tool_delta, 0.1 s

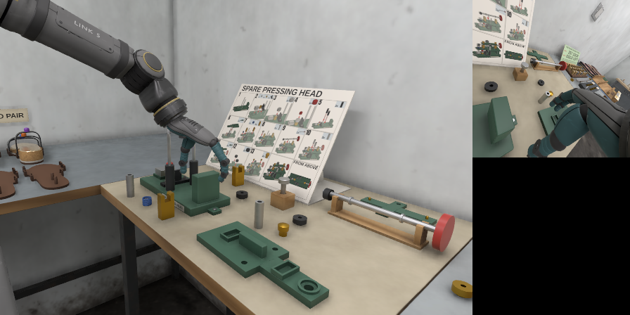R -61 188 600, 3 99 14, 94 2 -33, 72, tips 12 -3 104, 18 81 105, 3 82 105. Base. Camera 1117, 1 25 97, 100 -3 0

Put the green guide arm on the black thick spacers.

R463559503497487528499t500500500i500501500m500500500 B500500500
